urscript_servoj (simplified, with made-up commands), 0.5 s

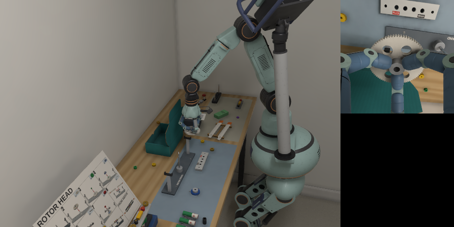R joints -23 10 122 -5 40 -41, 345 149 169, 0 0 -100, 38 93 0, 16, tips 0 -17 130, 13 8 130, -13 8 130. Torso joints 271. Base. Camera -80 1477 1040, 33 -81 -48, -94 -35 -6
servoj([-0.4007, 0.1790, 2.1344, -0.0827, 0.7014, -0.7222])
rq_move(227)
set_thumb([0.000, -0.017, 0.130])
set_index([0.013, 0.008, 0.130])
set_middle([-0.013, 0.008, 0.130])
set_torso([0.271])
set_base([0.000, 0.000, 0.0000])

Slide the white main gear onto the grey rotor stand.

servoj([-0.3964, 0.1780, 2.1349, -0.0810, 0.7015, -0.7279])
rq_move(253)
set_thumb([0.000, -0.013, 0.128])
set_index([0.008, 0.005, 0.127])
set_middle([-0.008, 0.005, 0.127])
set_base([-0.003, 0.063, 0.0017])
